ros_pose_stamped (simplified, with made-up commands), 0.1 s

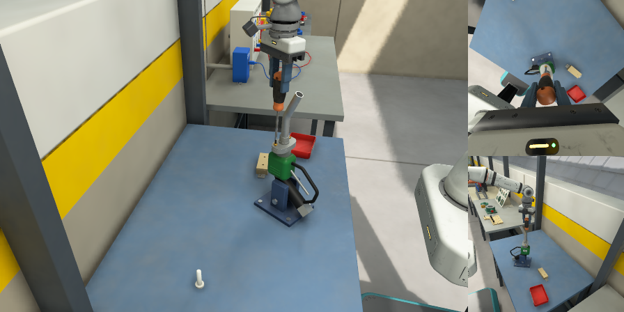R 561 -32 397, 0 0 -100, 73 -68 0, 33. Base. Camera 448 816 744, 22 -81 -55, -97 -26 0
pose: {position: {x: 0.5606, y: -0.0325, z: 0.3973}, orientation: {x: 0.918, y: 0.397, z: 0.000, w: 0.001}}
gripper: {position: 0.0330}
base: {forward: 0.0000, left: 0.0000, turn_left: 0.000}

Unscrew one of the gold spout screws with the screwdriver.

pose: {position: {x: 0.5605, y: -0.0314, z: 0.3941}, orientation: {x: 0.775, y: 0.632, z: 0.000, w: 0.001}}
gripper: {position: 0.0234}
